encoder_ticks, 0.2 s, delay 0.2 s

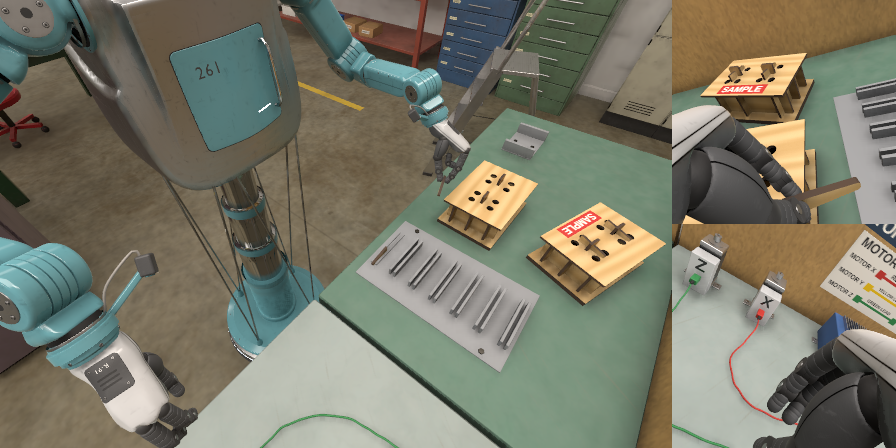R joints 15 68 -27 108 43 -55 53, 450 -396 1116, 3 14 -99, 97 -26 0, 23, tips 15 28 124, 21 65 126, 4 66 125. L joints 4 35 -9 104 26 -60 48, 462 312 1045, 11 -34 -93, -92 -39 3, 0, tips 16 -38 124, 17 -55 126, 7 -44 66. Torso joints 552. Base. Camera 686 -340 1587, -45 49 -74, 75 66 -2
2221,2818,1737,3282,2536,1419,2650,23,15,28,124,21,65,126,4,66,125,2089,2444,1943,3228,2347,1369,2590,0,16,-38,124,17,-55,126,7,-44,66,552,0,0,2048

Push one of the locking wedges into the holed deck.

2221,2818,1737,3282,2537,1418,2650,23,15,28,124,21,65,126,4,66,125,2141,2414,2019,3122,2165,1297,2764,1,17,-46,122,18,-47,123,7,-44,66,552,0,0,2048
